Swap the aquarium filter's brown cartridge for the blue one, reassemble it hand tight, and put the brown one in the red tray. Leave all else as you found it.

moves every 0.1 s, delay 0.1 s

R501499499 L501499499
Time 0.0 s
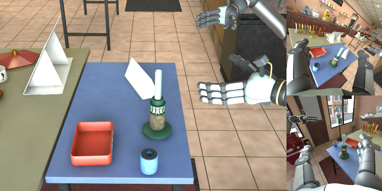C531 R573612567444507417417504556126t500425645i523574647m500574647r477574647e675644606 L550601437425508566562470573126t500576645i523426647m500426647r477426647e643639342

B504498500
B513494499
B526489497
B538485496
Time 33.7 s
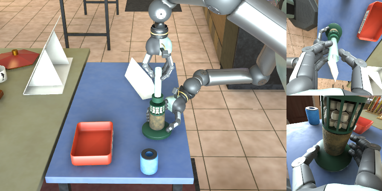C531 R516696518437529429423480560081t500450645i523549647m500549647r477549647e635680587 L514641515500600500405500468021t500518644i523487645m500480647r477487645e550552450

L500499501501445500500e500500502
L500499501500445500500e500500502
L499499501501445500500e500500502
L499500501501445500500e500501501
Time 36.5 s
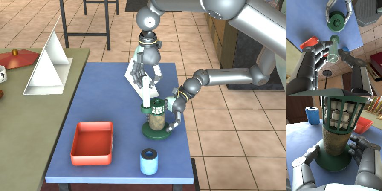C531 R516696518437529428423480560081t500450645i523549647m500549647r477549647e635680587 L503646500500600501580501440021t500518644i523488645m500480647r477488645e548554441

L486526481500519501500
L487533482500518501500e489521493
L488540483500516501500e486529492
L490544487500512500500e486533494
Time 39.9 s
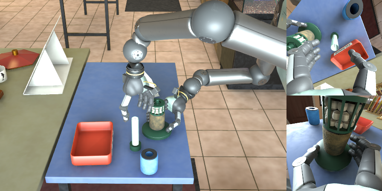C531 R516696518437529428423480560081t500450646i523549647m500549647r477549647e635680587 L494665489500600500428500431078t500548645i523453646m500453647r477453646e542565437

L500500499499553500500e500501502
L501500500500554500500
L501500500500554500500e500500501
L501499500499554500500e498505499
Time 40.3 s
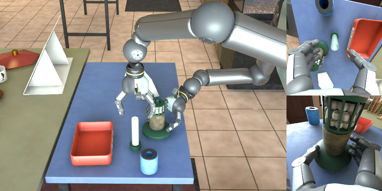C531 R516696518437529428423480560081t500450645i523549647m500549647r477549647e635680587 L494665489500600500401500514078t500548645i523453646m500453647r477453646e543565437

L500500499499553500500
L500500499500554500500e500500501
L501499500500554501500e500501499
L501500500500553501500e500501500
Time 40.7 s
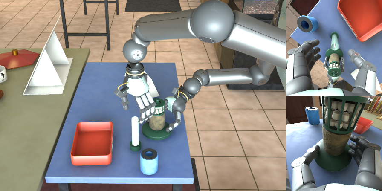C531 R516696518437529428423480560081t500450645i523549647m500549647r477549647e635680587 L494665489500600500434500575078t500548645i523453646m500453647r477453646e542565437

L500500500500552500500e499502501
L500500500500539500500
L500499500500526500500
Rr500499500 L503494502500515501500
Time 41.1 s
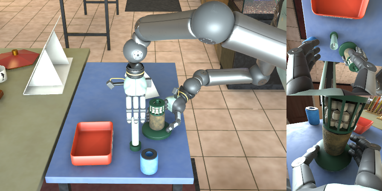C531 R516696518437529428423480560081t500450645i523549647m500549647r477549647e635680587 L494665489500600500504500600078t500548645i523453646m500453647r477453646e543565437

L505489504501508502500
L509488509502508504500
L513491514503511506500
L515493517504513508500
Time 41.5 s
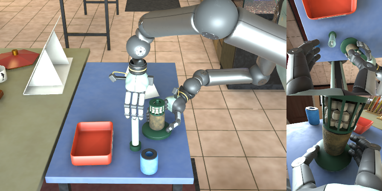C531 R516696518437529428423480560081t500450645i523549647m500549647r477549647e635680587 L497662492496600502520498598078t500548645i523453646m500453647r477453646e545561435

L516494518504514508500
L516496518504515507500
L516498519504515508500
L516499518504515508500
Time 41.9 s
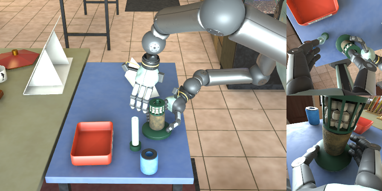C531 R516696518437529428423480560081t500450645i523549647m500549647r477549647e635680587 L503659499487599510539496592078t500548645i523453646m500453647r477453646e546558432

L516499517504514507500
L517501518504515507500
L516503518504515508500
L515510518504514508500
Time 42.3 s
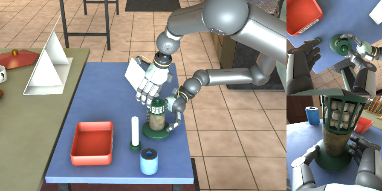C531 R516696518437529428423480560081t500450645i523549647m500549647r477549647e635680587 L510660508478595520561497579078t500548645i523453646m500453647r477453646e547557429

L514518516503513507500
L509528509502508504500
L503533503t500498500i500502500m500502500r500502500
L500527500t500497500m500501500
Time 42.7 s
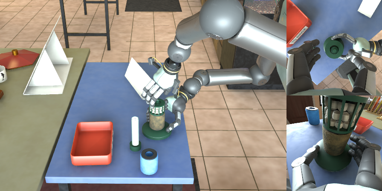C531 R516696518437529428423480560081t500450645i523549647m500549647r477549647e635680587 L515667514474592527572500569078t500548645i523453646m500453647r477453646e545561431

L500517498t500493500i500503500m500503500r500503500
L500507499t500501500i500501500m500501500r500501500
Lt500496500i500503500m500503500r500503500
Lt500501500i500501500m500501500r500501500
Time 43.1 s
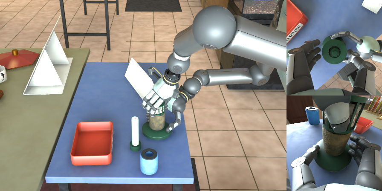C531 R516696518437529428423480560081t500450645i523549647m500549647r477549646e635680587 L515676514474592528572500569072t500545645i523455646m500455647r477455646e542567432

hold
Lt500499500i500502500m500502500r500502500
L499500500t500495500i500505500m500505500r500505500
Lt500491500i500509500m500508500r500509500
L500501501t500489500i500511500m500511500r500511500
L501501501t500488500i500512500m500512500r500512500
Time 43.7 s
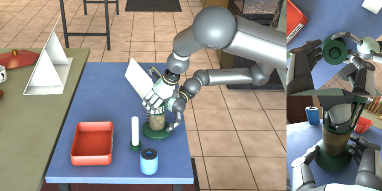C531 R516696518437529428423480560081t500450645i523549647m500549647r477549646e635680587 L515676514474592528572500569064t500542645i523460646m500460647r477460646e542567432

L501500501t500499500i500499500m500499500r500499500
Lt500495499i500498500m500502499r500498500
Lt500490498i500499500m500505499r500500499
Lt500489498i500503499m500507499r500503499
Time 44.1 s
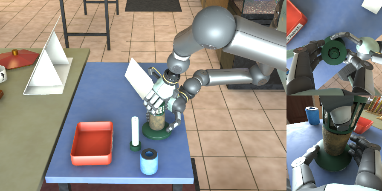C531 R516696518437529428423480560081t500450645i523549647m500549647r477549646e635680587 L515676515474592528572500569056t500536645i523466647m500462647r477466646e542567433

L500499499t500487498i500507499m500511499r500507499
Rt500497500 L500493499m500512498r500507499
L500486499t500487498m500513499
L500478500r500507499
L501474500
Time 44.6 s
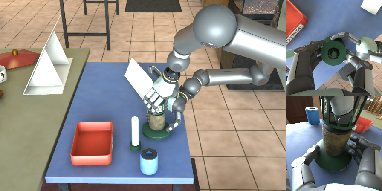C531 R516696518437529428423480560081t500450645i523549647m500549647r477549646e635680587 L515672515474592528572500569055t500535645i523470646m500463647r477467646e543564431

Rr500499501 L501472499
L501473499
L500480499
L500488500
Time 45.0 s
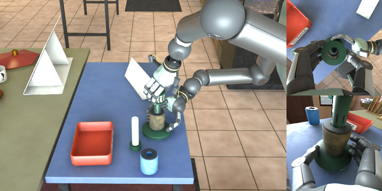C531 R516696518437529428423480560081t500450645i523549647m500549647r477549647e635680587 L515662514474592528572500569055t500535645i523470646m500463647r477467646e546559429

Rr500499500 L500494500
hold
hold
L505497494500499500500
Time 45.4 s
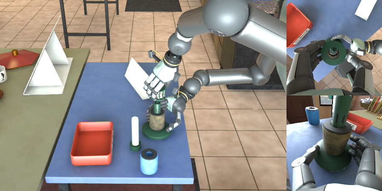C531 R516696518437529428423480560081t500450645i523549647m500549647r477549647e635680587 L515659515474592528572500569055t500535645i523470646m500463647r477467646e547558429

L512494486500497500500
L520495476500494500500e509491482
L527499468500492500500e510492478
L528511465500491500500e506500478
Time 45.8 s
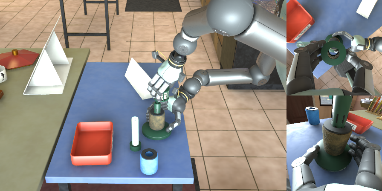C531 R516696518437529428423480560081t500450645i523549647m500549647r477549647e635680587 L520657509472592527569500572055t500535645i523470646m500463647r477467646e549555424

L526524468500492500500e500509483
L519537477500494500500e492519494
L512546486500496500500e485529501
L508552491e480544500
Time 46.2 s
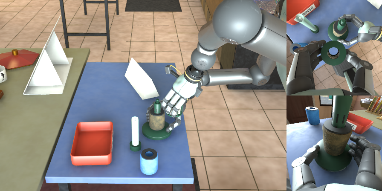C531 R516696518437529429423480560081t500450645i523549647m500549647r477549647e635680587 L530667496469592524560500580055t500535645i523470646m500463647r477467646e549559417

Rr500498500 L505552494499499500500e481547500
L502547496500499500500e486547499
L502543498e490545496
L501530499e494533498
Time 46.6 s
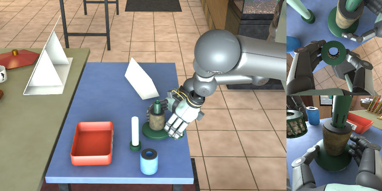C531 R516696518437529428423480560081t500450645i523549647m500549647r477549647e634680587 L533691493469592522558500581055t500535645i523470646m500463647r477467646e541583417

L501520500
L500512500
L500509500t500490498i500502500m500509499r500504500
Lt500497500i500501500m500503500r500501500
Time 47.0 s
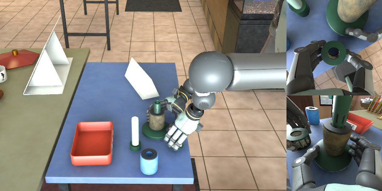C531 R516696518437529428423480560081t500450645i523549647m500549647r477549647e635680587 L533700493469592523558500581055t500535645i523470646m500463647r477467646e540589417

L501502499t500501500i500499500m500499500r500499500
hold
Rt500496499 Lt500501500i500499500m500499500r500499500
Lt500501500i500498500m500499500r500499500
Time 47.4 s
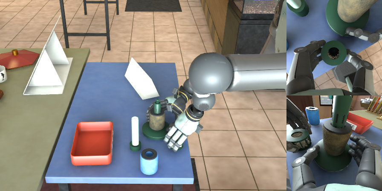C531 R516696518437529428423480560081t500450645i523549647m500549647r477549647e635680587 L533700493469592523558500581059t500537645i523469646m500461647r477466646e540589417

Lt500503500i500496500m500497500r500497500
Rt500496500 Lt500506500i500492500m500495500r500493500
L500499500t500505500i500492500m500496500
Lt500503500m500498500r500494501
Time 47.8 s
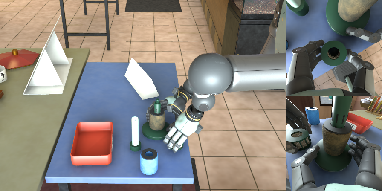C531 R516696518436529429423480560082t500450644i523549647m500549647r477549646e635680587 L533700492469592523558500581066t500541645i523463646m500457647r477461646e540589417

L500498500
L501491500t500504500i500495501m500497500r500496500
Rt500497500 L501482500t500506500i500493501m500496500r500495500
L500469502t500505500m500497500
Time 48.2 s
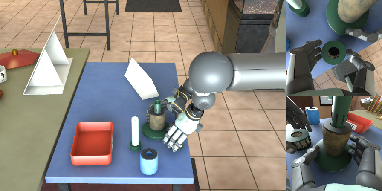C531 R516696518437529428423480560082t500450645i523549647m500549647r477548646e635680587 L533698492469592523558500581070t500543645i523459647m500456647r477457647e540588417

L497460504500501500500
L489461513500503501500r500499500
Rt500497501 L480465523501506501500e504476508
L475470531501508502500
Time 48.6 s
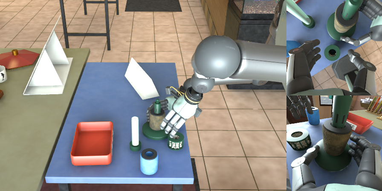C531 R516696518437529428423480560081t500450645i523549647m500549647r477549646e635680587 L528680498469592525562500579075t500547645i523454647m500454647r477454647e542575417

L472476534502509502500
L471489533502509502500
Rt500497500 L474503530502508502500
L484520518501505502500
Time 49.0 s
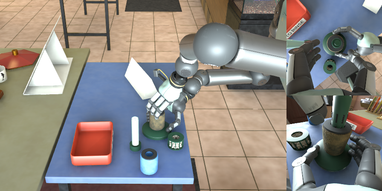C531 R516696518437529428423480560081t500450645i523549647m500549647r477549646e634680587 L516675513470590531572500570076t500547645i523454647m500454647r477454647e541575425

L495531506t500499500i500501500m500501500r500501500
L501528499t500498500
L501517498t500493500i500503500m500503500r500503500
Rt500497499 L500507499t500499500i500502500m500502500r500502500
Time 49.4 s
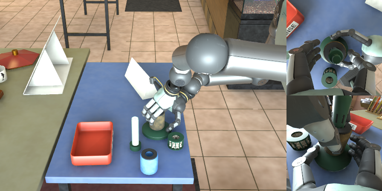C531 R516696518437529428423480560081t500450645i523549647m500549647r477549646e635680587 L515686514470590532573500569073t500545645i523455647m500455647r477455647e539582427

Lt500496500i500502500m500502500r500503500
Lt500502500i500500499m500500499r500500499
Lr500499500
L501500500t500499500i500501500m500501500r500501500
Lt500494500i500505500m500505500r500505500
L502501499t500491500i500508500m500508500r500509500
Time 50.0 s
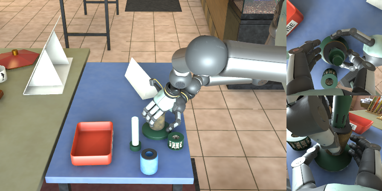C531 R516696518437529428423480560081t500450645i523549647m500549647r477549646e635680587 L515687514469590532573500569070t500544645i523457646m500457646r477457647e538583427

L502501500t500488500i500511500m500511500r500511500
Rr500499501 L502501501t500496500i500512500m500511500r500512500
Lt500500499i500503500m500503500r500503500
L501500500t500491498i500501499m500505499r500501499
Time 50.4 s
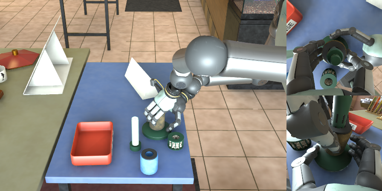C531 R516696518437529428423480560081t500450645i523549647m500549647r477549647e635680587 L515687514469590532573500569058t500539645i523468646m500463647r477467647e538583427

Lt500480495i500504498m500510498r500505498
Lt500473493i500509498m500514498r500510498
Lm500516497
Rt500497500 L500495499t500474493i500510499m500519497r500514498
L500490499
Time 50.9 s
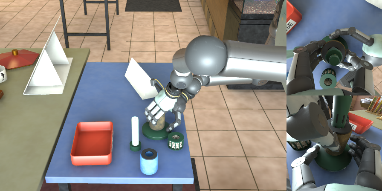C531 R516696518436529429423480560081t500450645i523549647m500549647r477549647e635680587 L516687515469590532573500569055t500535644i523470645m500463646r477467646e538583428

Rr500499500 L500486500
L500484500
L501477499
L501472499
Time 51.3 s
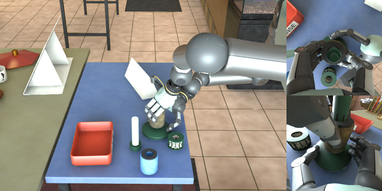C531 R516696518437529428423480560081t500450645i523549647m500549647r477549647e635680587 L515684515470590532573500569054t500535644i523470646m500463647r477468646e539580427

Rr500499500 L501468500e506480497
L501465500e507478497
Rt500497501 L501462500e508478495
L501462499e508480495
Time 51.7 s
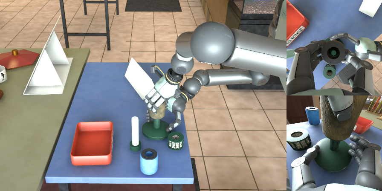C531 R516696518437529428423480560081t500450645i523549647m500549647r477549647e635680587 L515670515469590532573500569054t500535644i523470646m500463647r477468647e542570424

Rr500499500 L501462499e509480495
L501464500e509481496
Rt500497500 L501471500e507486497
L501483498500500499500e505491499
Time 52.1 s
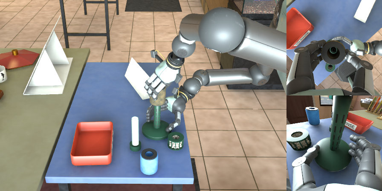C531 R516696518437529428423480560081t500450646i523549647m500549647r477549647e635680587 L515654515469589532573500569054t500535644i523470646m500463647r477468647e546562422

L500496500
L500501500
Rt500497499r500498500
hold
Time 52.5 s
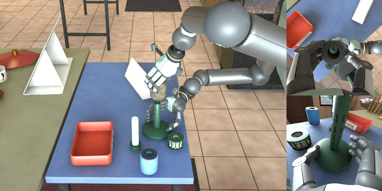C531 R516696518437529428423480560081t500450645i523549647m500549647r477549646e635680587 L515652515470590532573500569054t500535644i523470646m500463647r477468647e546561422

Rt500497499
hold
L496500499500499500500
L487501496500498500500
L475501493500496500500
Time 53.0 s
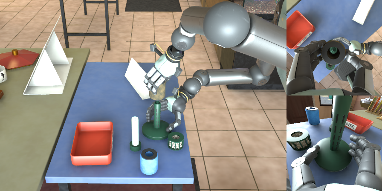C531 R516696518437529428423480560081t500450645i523549647m500549647r477549646e635680587 L513652514469590532572500570054t500535644i523470646m500463647r477468647e546562422

L463502489500494500500
L455502486499493501500
L451503485499493501500
L449503485500492501500
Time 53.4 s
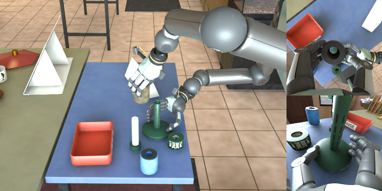C531 R516696518437529428423480560081t500450645i523549647m500549647r477549646e635680587 L497653509467590528566500576054t500535644i523470646m500463647r477468647e545564422

Rt500497500 L449503485500492500500
L450506486500492500500
L452512486500492501500
L455520487500492501500
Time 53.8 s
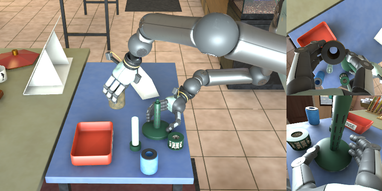C531 R516696518437529428423480560081t500450645i523549647m500549647r477549646e635680587 L472657502463590524555500584054t500535644i523470646m500463647r477468647e541571428

L460528489500493501500
L468538490499495501500
L478545494500497501500
L488547497500498501500
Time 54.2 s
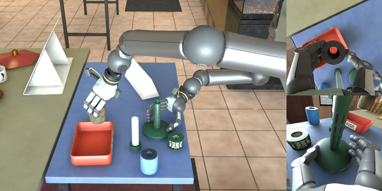C531 R516696518437529428423480560081t500450645i523549647m500549647r477549646e635680587 L457673498461590520548501588054t500535644i523470646m500463647r477468647e537583435

L496546498
L500539500
L501528499
Rr500498501 L501517500
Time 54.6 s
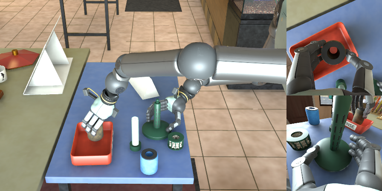C531 R516696518437529428423480560081t500450645i523549647m500549647r477549646e635680587 L456690498461590520547501588054t500535644i523470646m500463647r477468647e536593438

L501511500
L501506500t500487498i500505499m500510499r500507499
Lt500499500i500501500m500500501r500500501
Rt500497501 Lt500501500i500499500m500499500r500499500
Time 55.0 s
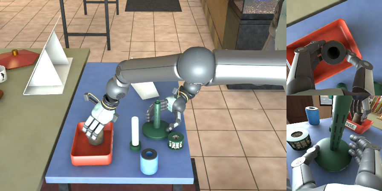C531 R516696518436529429423480560081t500450645i523549647m500549647r477549647e635680587 L456692498460590520547502588057t500536645i523469646m500461647r477467647e536595439

hold
Lt500501500i500499500m500499500r500499500
Rr500498500 L501501500i500499500m500499500r500499500
Lt500504500i500494500m500495500r500494500
Lt500506500i500489500r500492500
Rt500496499
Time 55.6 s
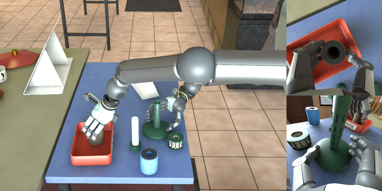C531 R516696518437529428423480560081t500450646i523549647m500549647r477549647e635680587 L456693498461590520547501588064t500539645i523464646m500458647r477462647e536595439

Lt500503500i500495500m500499500r500497500
L500495499t500503500i500497500m500499500r500498500
L500487499t500505500i500495500m500495500r500495500
L501475499t500506500i500494500r500494500
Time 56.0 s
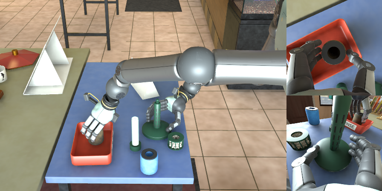C531 R516696518437529428423480560081t500450645i523549647m500549647r477549647e635680587 L456691498461590520547502588069t500543645i523458646m500456647r477459647e536595439

Rr500498500 L502463499
L507462489500499500500m500500499
Rt500497500 L516473473500499499500e506475471
L522485460500498499500
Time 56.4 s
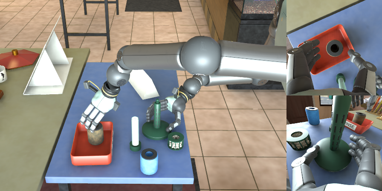C531 R516696518437529428423480560082t500450645i523549647m500549647r477548647e635680587 L459676493460590519547502588077t500548645i523453646m500453646r477453647e538583430

L525494455500498498500
L528501458500498498500
L532502461500498498500
L538502467500498498500
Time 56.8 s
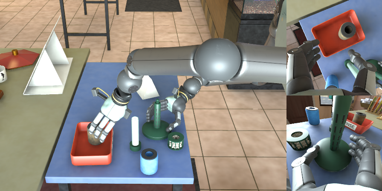C531 R516696518437529428423480560081t500450645i523549647m500549647r477549646e635680587 L471675474462591518544500590077t500548645i523453646m500453646r477453647e544578410

L544502473499498499500
L546502480499498499500e517506466
L548503484500498498500e517510468
L547503487500498498500e516505475
